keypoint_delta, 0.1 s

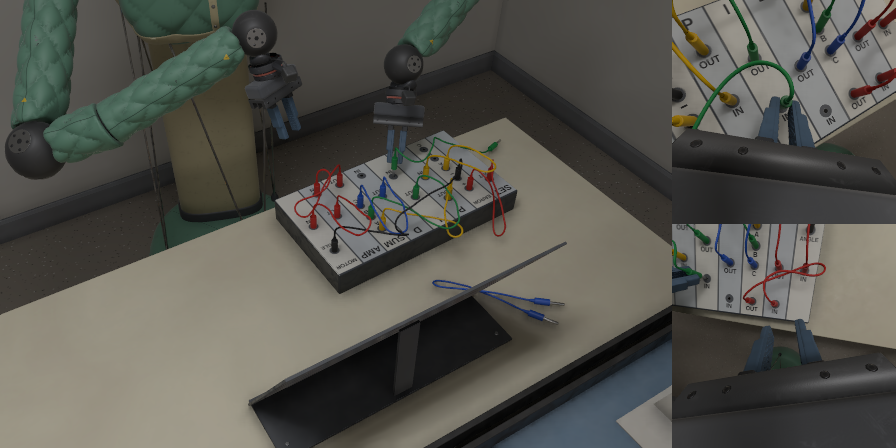R -99 905 1217, 29 93 -23, -62 0 -79, 29. L 132 1033 1277, -8 81 -59, -99 0 13, 13. Camera 1938, 0 70 72, 100 0 0

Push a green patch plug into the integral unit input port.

R500500500 L500504500513501499488501502
